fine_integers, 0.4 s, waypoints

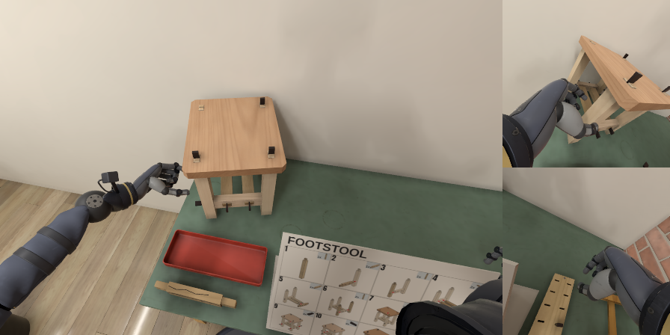R 178 -612 157, 14 12 -98, 85 -52 6, 10, tips 15 29 124, 15 64 125, 7 43 74, -10 40 66, -22 39 59. L 546 88 205, -10 -90 -42, -99 12 -1, 36, tips 15 -12 124, 15 -82 125, 6 -43 74, -10 -40 66, -22 -39 59. Base. Head -11 51. Camera 125 -15 746, 62 -13 -77, -20 -98 0
17816,-61226,15703,-26931,-15270,-2860,1015,1475,2858,12398,1549,6408,12480,651,4338,7449,-972,4014,6603,-2152,3911,5933,54573,8804,20473,14106,-15965,9134,3580,1497,-1164,12404,1520,-8172,12546,637,-4317,7399,-1006,-4048,6567,-2171,-3937,5942,0,0,0,-1998,8859

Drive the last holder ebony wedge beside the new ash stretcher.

11571,-59517,10962,-26430,-16239,-802,1009,1482,2848,12400,1535,6449,12486,647,4330,7450,-974,4016,6569,-2103,3908,5920,54565,8816,20468,14108,-15942,9123,3559,1502,-1165,12405,1522,-8191,12547,636,-4309,7399,-1008,-4047,6574,-2148,-3941,5952,0,-2,1,-1983,8860
